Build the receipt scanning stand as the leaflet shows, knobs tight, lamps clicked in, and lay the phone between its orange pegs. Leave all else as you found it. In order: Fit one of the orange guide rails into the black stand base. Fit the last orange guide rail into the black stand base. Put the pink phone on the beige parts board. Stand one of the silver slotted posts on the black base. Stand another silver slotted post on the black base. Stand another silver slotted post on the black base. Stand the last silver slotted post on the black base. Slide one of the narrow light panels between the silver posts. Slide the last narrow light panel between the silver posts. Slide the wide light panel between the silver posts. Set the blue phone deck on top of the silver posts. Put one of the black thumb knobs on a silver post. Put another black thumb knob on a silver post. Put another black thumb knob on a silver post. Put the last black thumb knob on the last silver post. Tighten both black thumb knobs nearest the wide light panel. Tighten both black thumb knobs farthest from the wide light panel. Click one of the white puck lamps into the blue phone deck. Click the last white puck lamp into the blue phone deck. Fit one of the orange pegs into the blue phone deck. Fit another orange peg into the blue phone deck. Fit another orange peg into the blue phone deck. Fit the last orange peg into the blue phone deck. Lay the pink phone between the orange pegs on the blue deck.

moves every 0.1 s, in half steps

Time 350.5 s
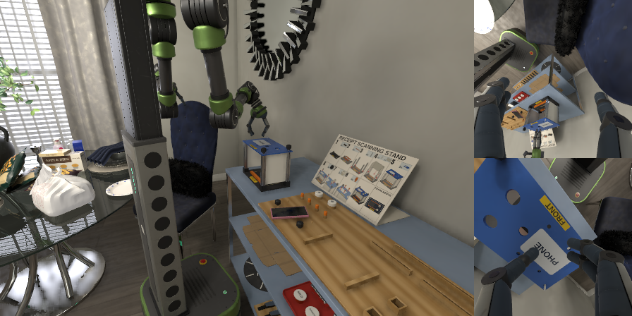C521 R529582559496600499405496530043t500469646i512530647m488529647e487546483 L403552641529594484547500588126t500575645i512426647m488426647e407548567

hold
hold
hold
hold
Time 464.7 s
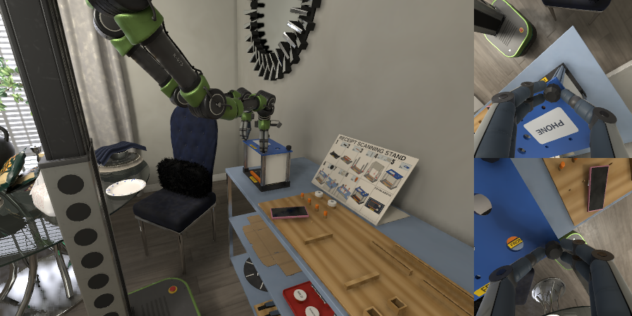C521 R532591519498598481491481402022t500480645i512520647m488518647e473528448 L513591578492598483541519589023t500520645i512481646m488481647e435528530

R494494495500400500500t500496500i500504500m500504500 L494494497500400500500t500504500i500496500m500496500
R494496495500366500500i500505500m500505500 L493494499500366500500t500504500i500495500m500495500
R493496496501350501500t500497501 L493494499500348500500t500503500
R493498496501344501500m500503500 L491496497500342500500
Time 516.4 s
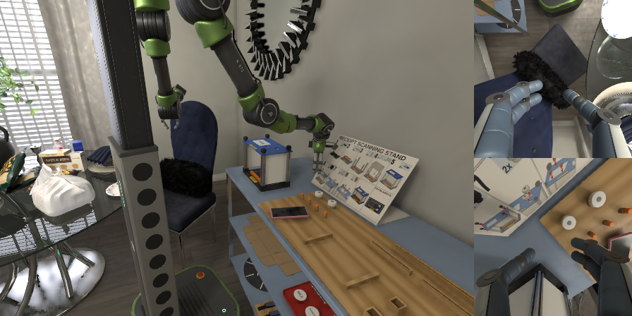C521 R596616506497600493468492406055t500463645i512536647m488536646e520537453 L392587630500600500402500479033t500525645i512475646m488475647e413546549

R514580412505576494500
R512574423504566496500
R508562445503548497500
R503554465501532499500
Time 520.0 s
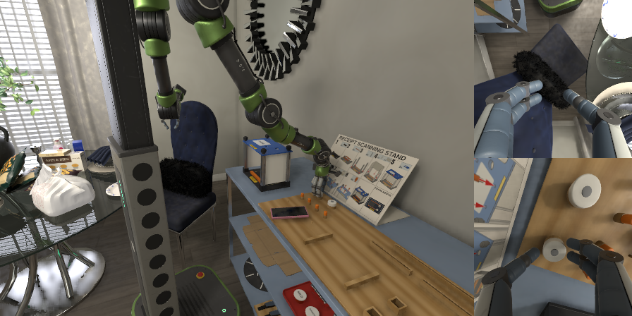C521 R598639494497600497434496425040t500471645i512528647m488528646e522536450 L392587630500600500402500479033t500525645i512475646m488475647e413546549

Rt500505500i500495500m500495500
Rt500505500i500495500m500496500
Rt500505500i500495500m500496500
Rt500505500i500495500m500496500
Rt500501500i500499500m500499500
Rt500510497i500492498m500493498
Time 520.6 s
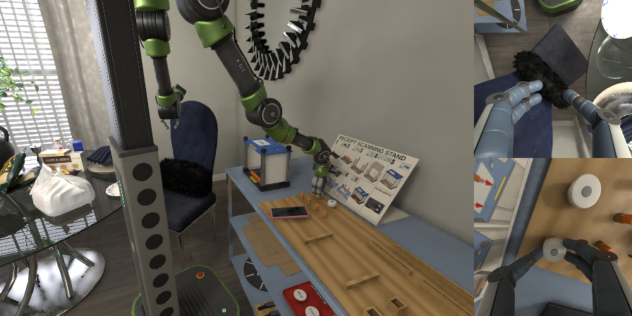C521 R598639494497600497434496425030t500477646i512523647m488524647e522536450 L392587630500600500402500479033t500525645i512475646m488475647e413546549

Rt500519492i500485495m500485495
Rt500526488i500479492m500480493
Rt500524489m500480493
Ri500478492m500478493
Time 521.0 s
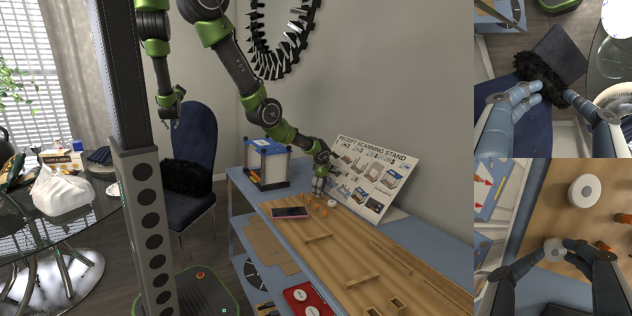C521 R598639494497600497434496425026t500480644i512522647m488523646e522536450 L392587630500600500402500479033t500525645i512475646m488475647e413546549

Rt500523490
Rm500478492
hold
hold
R497468500500498500500
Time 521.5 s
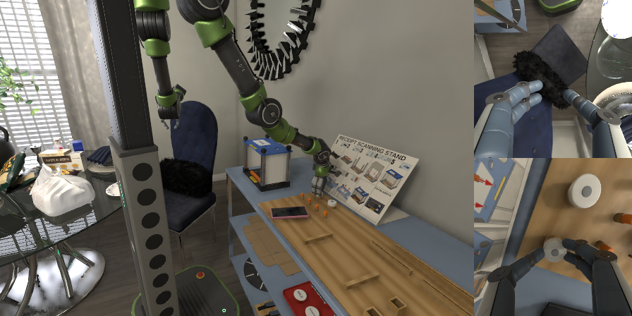C521 R598639494497600497434496425026t500480644i512522647m488523646e522536450 L392587630500600500402500479033t500525645i512475646m488475647e413546549

R493436504500496500500
R485400513500492500500
R474380522500486500500
R467368529500482500500
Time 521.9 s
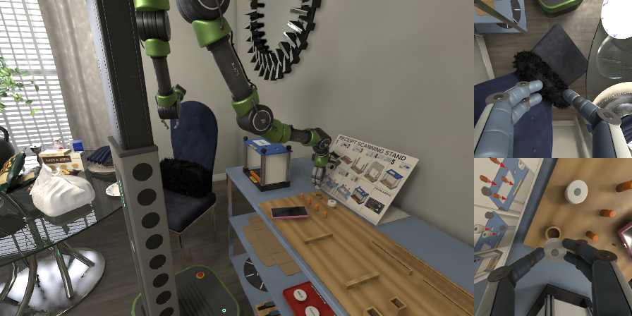C521 R596625496498600497438496422026t500480644i512522647m488523646e514541447 L392586630500600500402500479033t500525645i512475646m488475647e413546549

R463364534499480501500
R462362535499480501500
R460362537500478503500
R457364540500478503500
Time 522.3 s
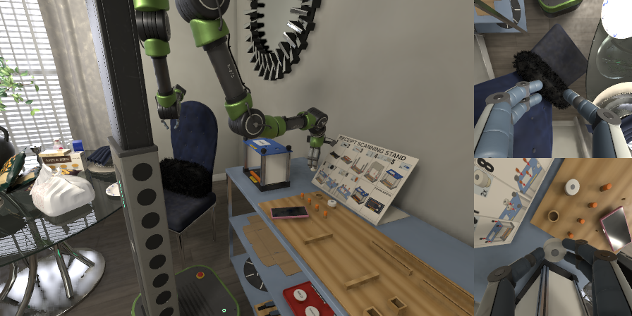C521 R590604502498600496446496416026t500480644i512522647m488523646e507544446 L392587630500600500402500479033t500525645i512475646m488475647e413546549

R453368544500478503500
R445376553499478501500
R437384561500478500500
R426400573500478500500
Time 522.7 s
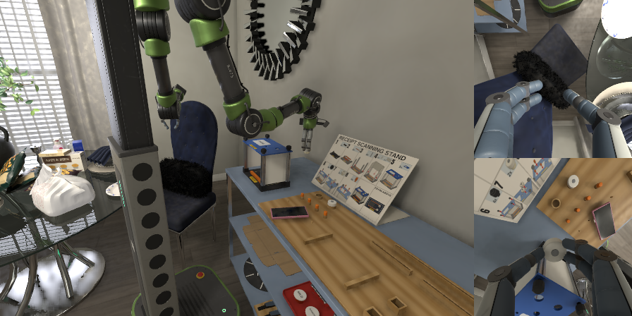C521 R582585510498600496456495410026t500480644i512522647m488523646e505544448 L392586630500600500402500479033t500525645i512475646m488475647e413546549

R418418582501478501500
R410444591500478503500
R403466595500478503500
R400484598499480501500
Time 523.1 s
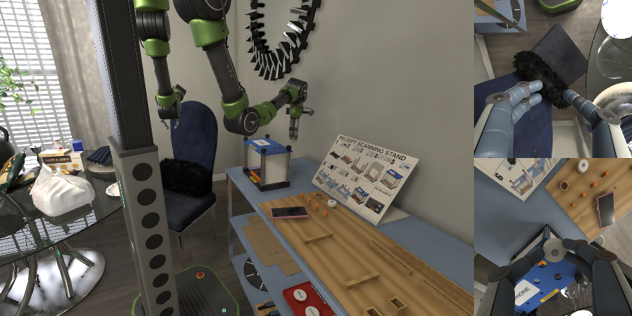C521 R568577524498600495467495406026t500480644i512522647m488523646e503544453 L392587631500600500402500479033t500525645i512475646m488475647e413546549

R403498595500480500500
R418520579501482501500
R435540560501484501500
R459550535
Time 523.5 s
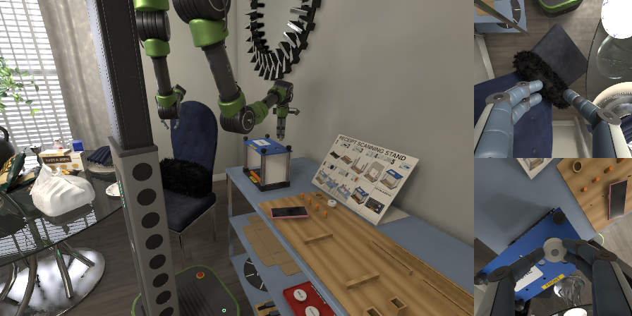C521 R556580537499600495476495403026t500480644i512522647m488523646e500543457 L392587631500600500402500479033t500525645i512475646m488475647e414546549

R478548518501492501500
R490538505
R497528500
R500518497501500499500
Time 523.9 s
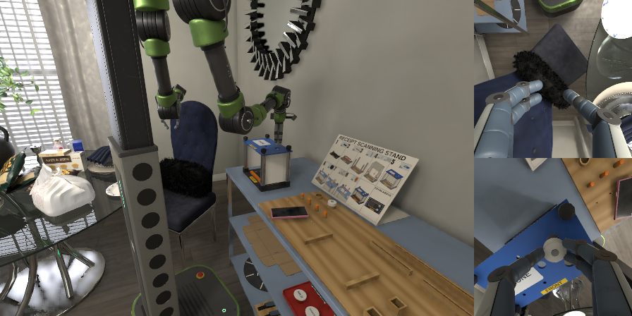C521 R554585539498600495479495402026t500480644i512522647m488523646e499544457 L392587630500600500402500479033t500525645i512475646m488475647e414546549

R500512497
hold
hold
hold
R498500496
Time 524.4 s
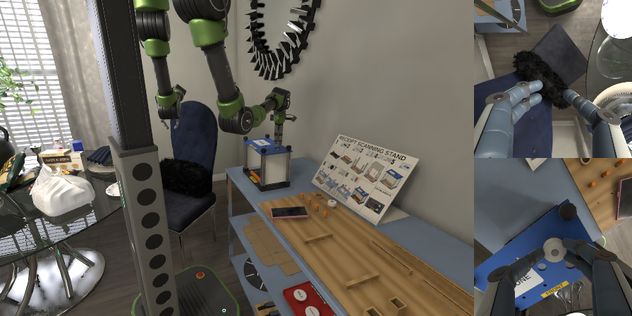C521 R554587539499600495478495402026t500480644i512522647m488523646e498544456 L392587630500600500402500479033t500525645i512475646m488475647e413546549

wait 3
Rt500522491i500478491m500478491
hold
hold
R501494499497500500500
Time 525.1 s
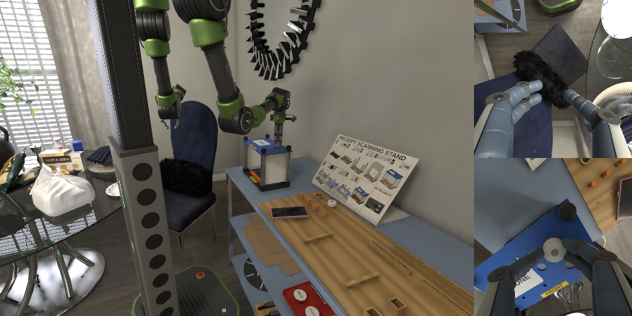C521 R554587539499600495478495402026t500479644i512522646m488522646e498544456 L392587630500600500402500479033t500525645i512475646m488475647e414546549

R500492500493500502500
R500500500
R500510500
R500518497
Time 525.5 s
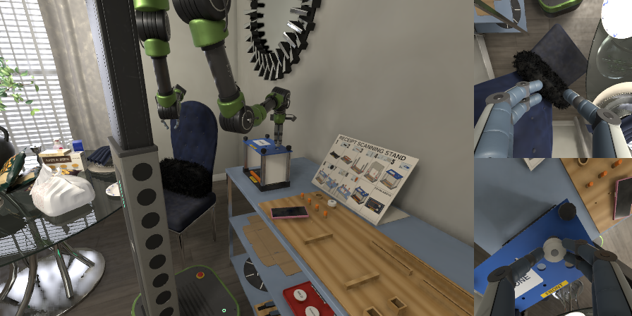C521 R554587539498600492479492403026t500479644i512522646m488522646e499543458 L392587631500600500402500479033t500525645i512475646m488475647e414546549

R500518497
R498516496
R500514497
R500514497
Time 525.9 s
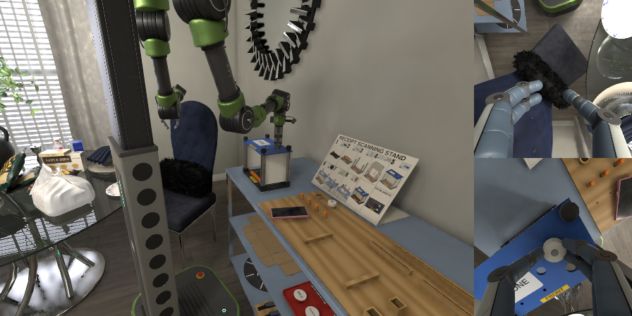C521 R554590539498600492479492403026t500479644i512522646m488522646e499543458 L392587630500600500402500479033t500525645i512475646m488475647e413546549

R500516497
R500516497
R500514497
R500514497
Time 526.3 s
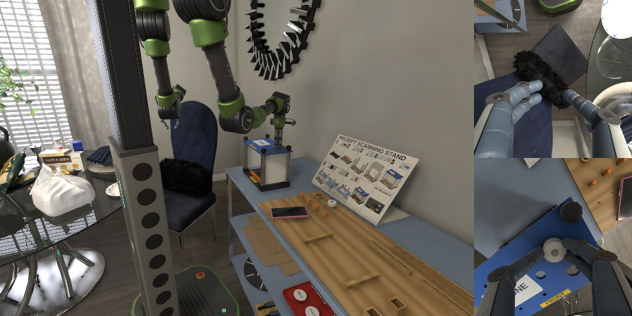C521 R554593539498600492479492403026t500479644i512522646m488523646e499544458 L392587630500600500402500479033t500525645i512475646m488475647e414546549

R500514497
R500516497
R500518497
R500520497
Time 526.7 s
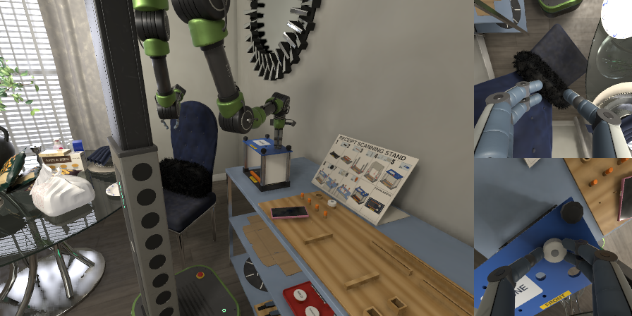C521 R554593539498600493478492403026t500479644i512522646m488523646e499543458 L392586630500600500402500479033t500525645i512475646m488475647e414546549

R500522497
hold
Rt500523490i500479493m500479494
R498514496
R498506496
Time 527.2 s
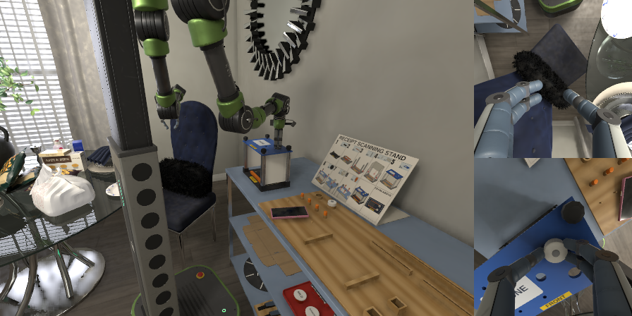C521 R554594539499600492478492403026t500481643i512523646m488524646e499543458 L392587630500600500402500479033t500525645i512475646m488475647e414546549

R498502496
R498498496
R498494496
R498492496
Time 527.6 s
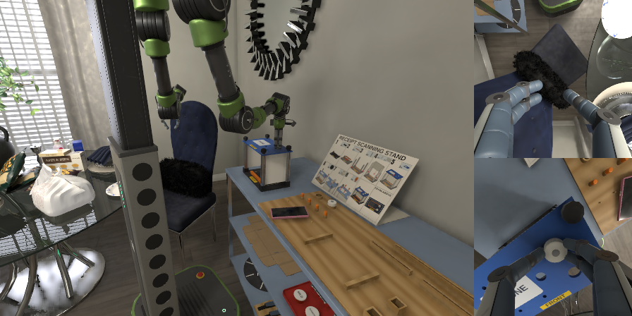C521 R554594539498600492479492403026t500481644i512523646m488524646e499544458 L392587631500600500402500479033t500525645i512475646m488475647e414546549

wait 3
R500496497
R500498497
hold
hold
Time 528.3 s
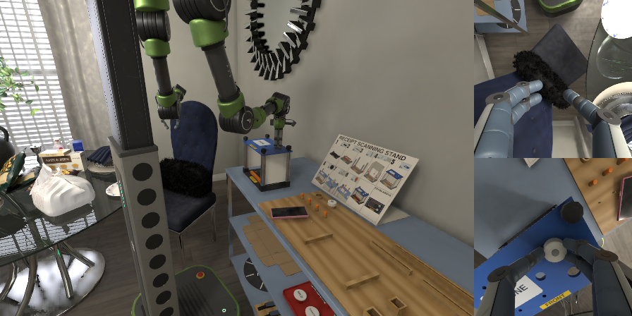C521 R554593539498600492479492403026t500480644i512522646m488523647e499544457 L392586631500600500402500479033t500525645i512475646m488475647e413546549

Rt500518493i500484495m500484495
Rt500506498i500494499m500494499
Rt500499500i500501500m500501500
Rt500498500i500502500m500502500
R500500497t500497500i500503500m500503500
Rt500497500i500504500m500504500
Rt500492501i500507500m500507500
Rt500492501m500505500
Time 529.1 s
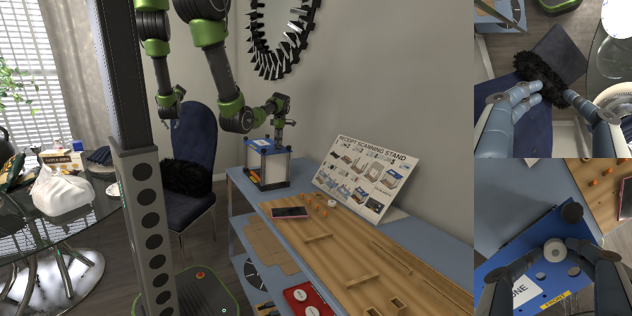C521 R554593539498600492479492403038t500474645i512528647m488529647e499544457 L392587630500600500402500479033t500525645i512475646m488475647e414546549

hold
hold
Rt500498501
Rt500498501
Rt500497500
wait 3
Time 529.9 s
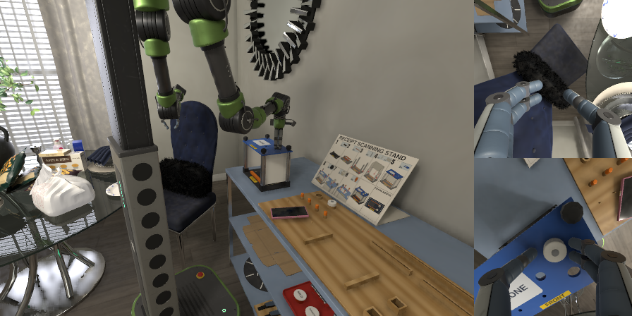C521 R554593539498600492479492403048t500467645i512532647m488532647e499544457 L392587630500600500402500479033t500525645i512475646m488475647e414546549

R504466493499504499500t500495500i500504499m500504499
R514438485500508500500t500494500
R543426463501516499500t500496500i500503500m500503500
R573438437501522499500t500499500
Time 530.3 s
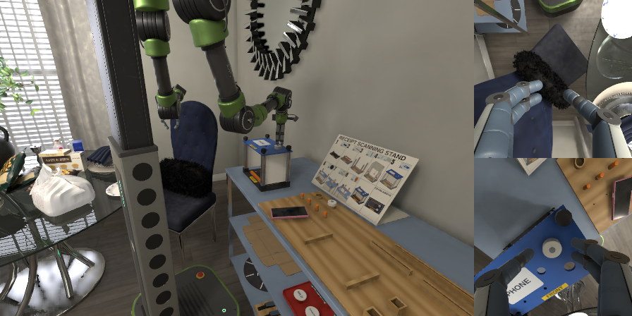C521 R557586536498600493474492404057t500462645i512536646m488536646e499543457 L392587631500600500402500479033t500525645i512475646m488475647e414546549

R596462415500528500500t500501500
R611480402500530500500
R616494397500530500500
R617504396501530499500t500501500
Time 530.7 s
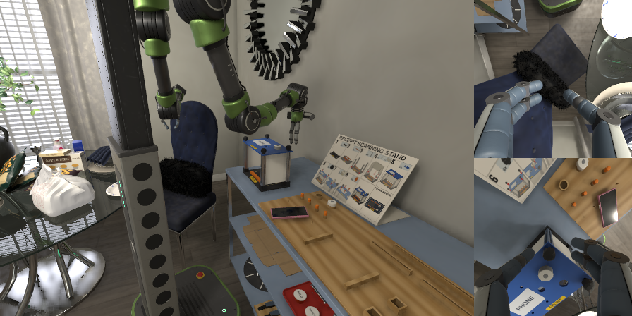C521 R574582522497600493459493409056t500463645i512536647m488536647e504543454 L392586630500600500402500479033t500525645i512475646m488475647e414546549

R613516392501532499500
R607528389501532499500
R597546388501532499500
R588562388501532499500
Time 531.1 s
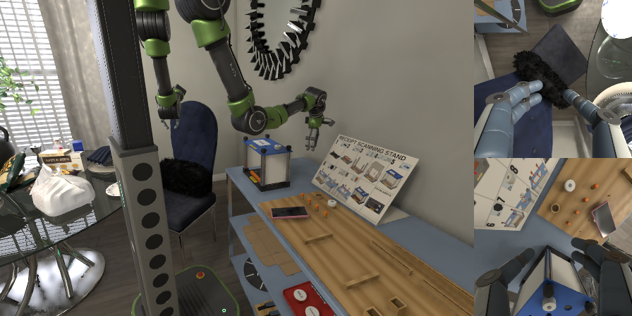C521 R589586508496600495446493416056t500463645i512536647m488536647e510542450 L392587631500600500402500479033t500525645i512475646m488475647e413546549

R573582390501532499500
R560596392500532497500
R543608398500532497500
R534616403500530497500
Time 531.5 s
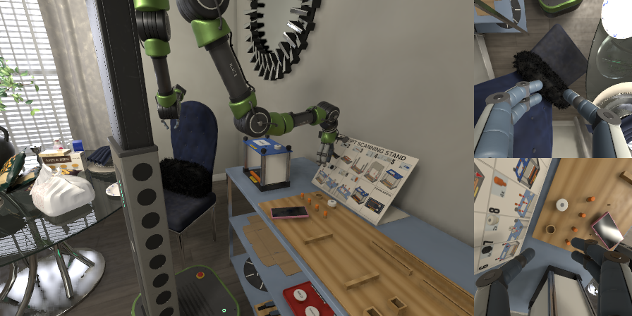C521 R600602490496600496431494428056t500463645i512536647m488536647e511543445 L392586630500600500402500479033t500525645i512475646m488475647e413546549

R524622407500530497500
R521622410500530497500
R517614417501528499500
R515600429501524499500
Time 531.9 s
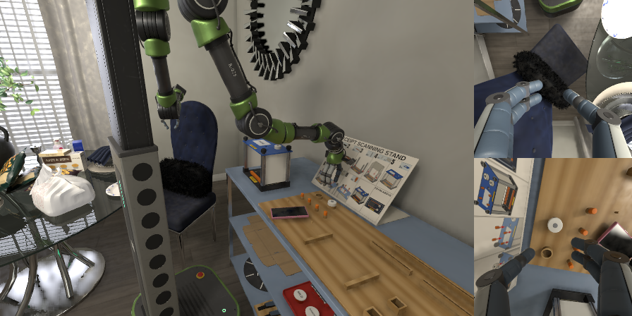C521 R603618478495600497422494438056t500463645i512536647m488536647e512543441 L392586630500600500402500479033t500525645i512475646m488475647e413546549

R510582449501518499500
R505564469500512497500
R501544484
R498530493
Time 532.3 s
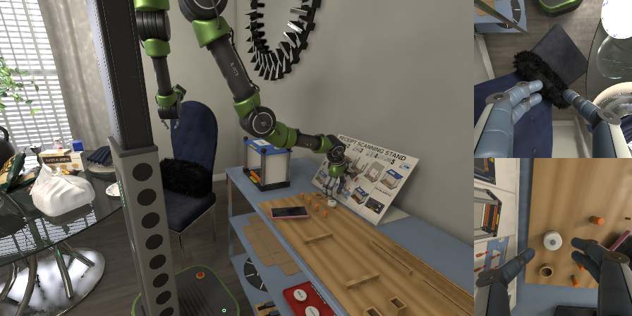C521 R605630472496600497417495445056t500463645i512536647m488536647e515542440 L392586630500600500402500479033t500525645i512475646m488475647e413546549

R498520496
R500512497
hold
hold
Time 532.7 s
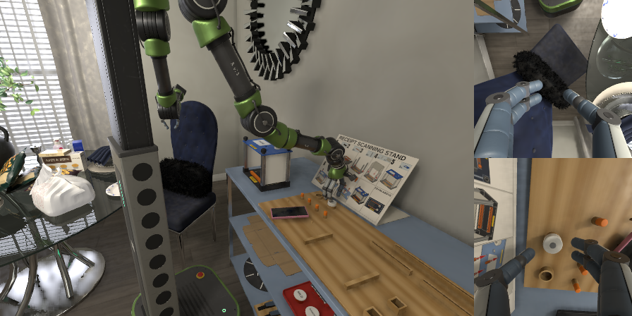C521 R605633472496600497417495445056t500463645i512536647m488536647e517541440 L392586630500600500402500479033t500525645i512475646m488475647e413546549

R499500499
hold
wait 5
R499508499
R500518500
